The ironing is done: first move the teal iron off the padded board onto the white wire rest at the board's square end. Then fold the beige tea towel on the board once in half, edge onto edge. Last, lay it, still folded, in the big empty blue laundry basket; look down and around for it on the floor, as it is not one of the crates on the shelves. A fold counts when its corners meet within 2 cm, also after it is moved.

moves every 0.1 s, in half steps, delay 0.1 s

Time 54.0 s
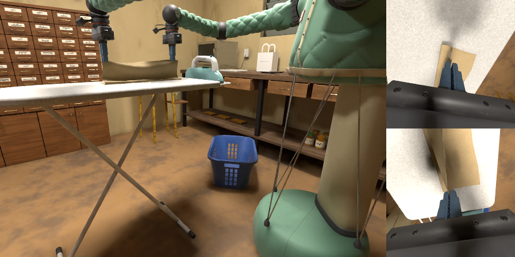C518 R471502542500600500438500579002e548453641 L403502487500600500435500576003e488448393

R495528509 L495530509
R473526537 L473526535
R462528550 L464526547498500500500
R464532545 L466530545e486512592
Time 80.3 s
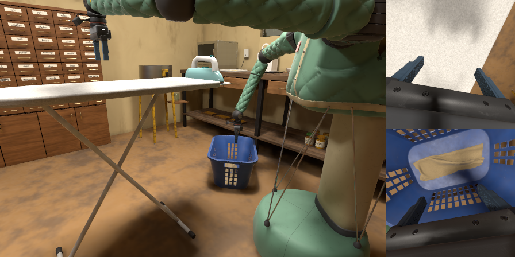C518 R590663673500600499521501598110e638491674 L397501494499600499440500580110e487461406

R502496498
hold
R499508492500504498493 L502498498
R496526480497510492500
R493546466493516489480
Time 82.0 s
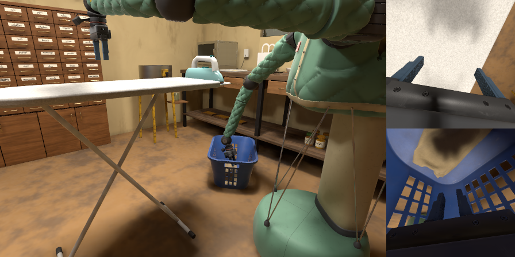C518 R583710641530589466572502569026e607539654 L397501494499600499440500580110e487461405

R498562458495514490500e482586431 L502498498
R501554468497508494500e488572437
R503554470e490570437
R506552473500502500497e493564440
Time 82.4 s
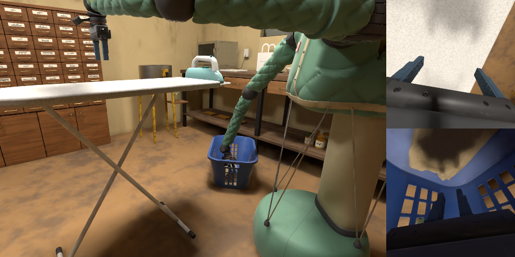C518 R582723633533585459578500562026e604556640 L397501494499600499440500580110e487461405

R506548475500500500497
R505534484
R501514492502500502500
hold
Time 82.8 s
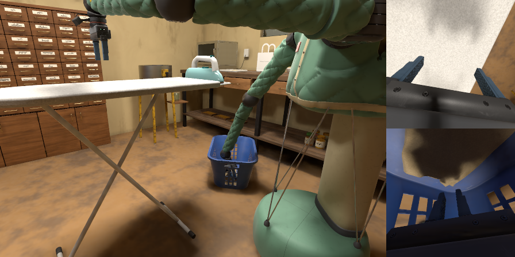C518 R583732628533585459578500562023e603567630 L397501494499600499440500580110e487461406

hold
hold
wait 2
R509504485497500492500
R514514473495500484497
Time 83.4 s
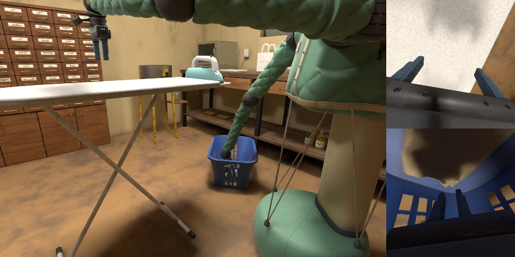C518 R583732629532585459578500562023e603567630 L397501494499600499440500580110e487461406

R513520469495500484500
R508522481497500490500
R503524492498500496500
R503522494
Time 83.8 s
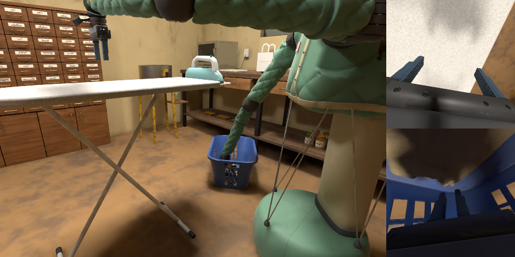C518 R585737624540580456578495562020e601576619 L397501494499600499440500580110e487461406

R504512498
hold
R500496500
hold
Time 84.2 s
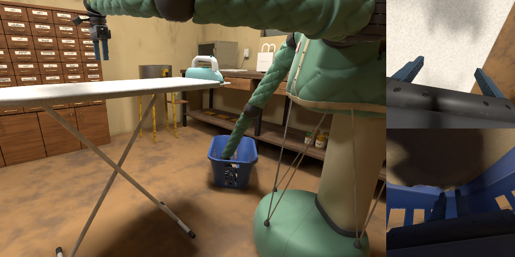C518 R586740623540580455578495562020e600582608 L397501494499600499440500580110e487461406

hold
R500496498
R500498496
hold
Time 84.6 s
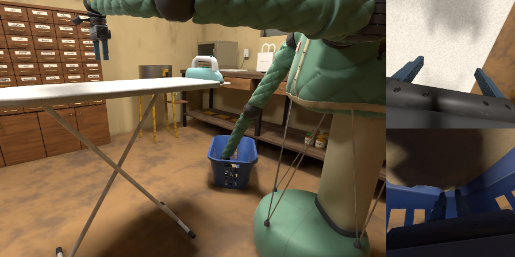C518 R585740623540580456578495562020e600583608 L397501494499600499440500580110e487461406

hold
R500496498
R500498498
R502498498
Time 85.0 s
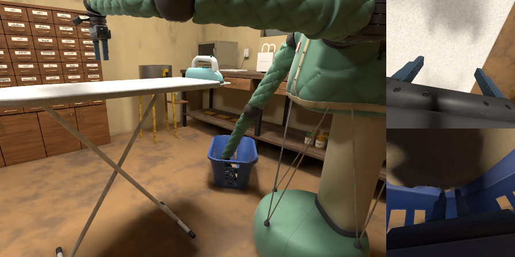C518 R585741623540580456578495562020e600584606 L397501494499600499440500580110e487461406

R502498500500500500496
hold
R501496494500500500492
hold
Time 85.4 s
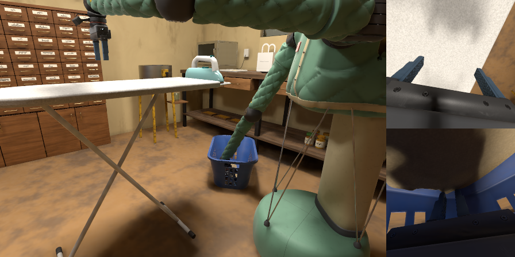C518 R585742623540580455578495562016e599588598 L397501494499600499440500580110e487461406

R501494494
hold
hold
hold
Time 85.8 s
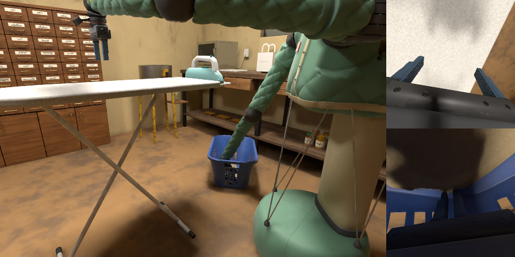C518 R585742623541580455578495562012e599588598 L397501494499600499440500580110e487461406

R500486500
R500480500502500500510
R502478504
hold
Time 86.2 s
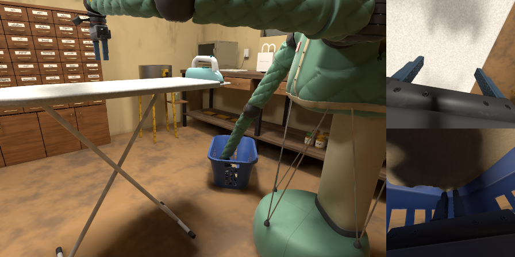C518 R585740623541580456578494562012e600583608 L397501494499600499440500580110e487461406

hold
R500496498
R500496498
hold
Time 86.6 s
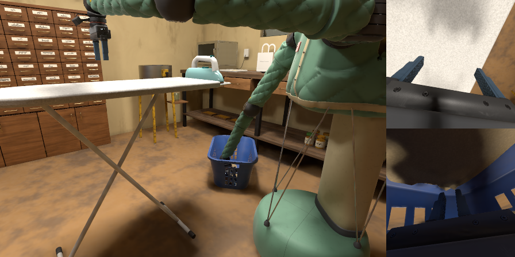C518 R585740623541580456578494562022e600580611 L397501494499600499440500580110e487461406

hold
hold
R500494500e501500506 L502496498
Re501494530 Le499508514
Re502490548 Le499514516
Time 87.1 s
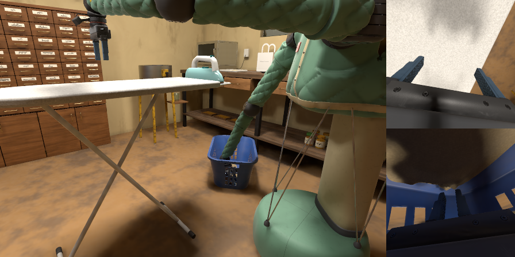C518 R585740623541580456578494562022e600580612 L397501494499600499440500580110e487461406

Re501492552 Le499518516
Re500494548 Le500520518
Re502498540 Le500520518
R500496500e500502528 Le499518516
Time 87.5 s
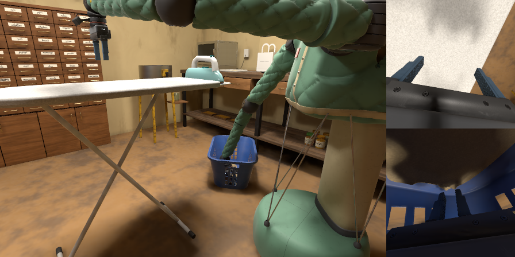C518 R585739623541580456578494562022e601577624 L397501494499600499440500580110e487464406

Re499506514 L504498498
hold
hold
hold
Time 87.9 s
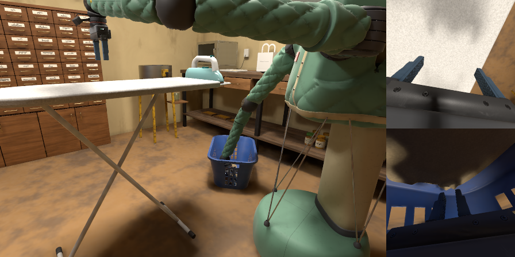C518 R586739623541580456578494562022e601576630 L397501494499600499440500580110e487466407

hold
R500500500
R500508500
R500516498
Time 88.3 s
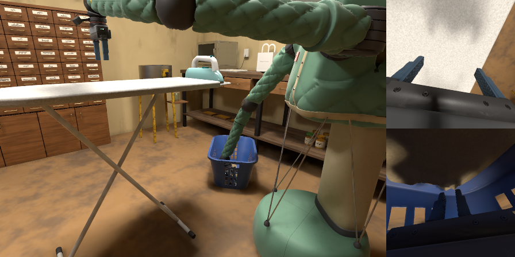C518 R585740623541580456578494562022e601577629 L397501494499600499440500580110e487466407

R500514498
R502506500
hold
R500500500
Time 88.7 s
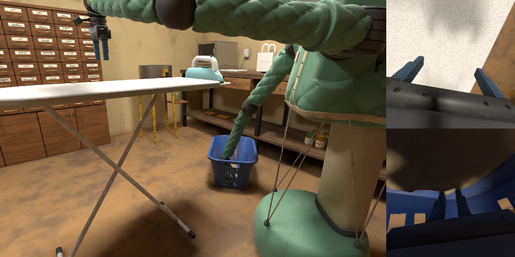C518 R585743623541580456578494562022e601580625 L397501494499600499440500580110e487466407

hold
hold
L502498498
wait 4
R500500498500500500496
hold
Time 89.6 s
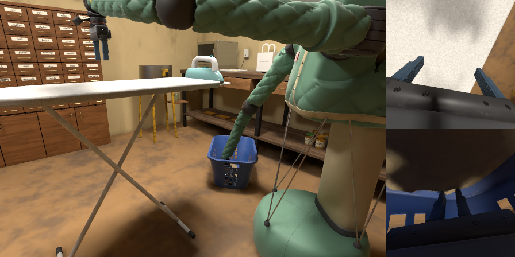C518 R585743623541580456578495562022e601581625 L397501494499600499440500580110e487466407

R500498498500500502496
hold
R502500498502500500497
hold
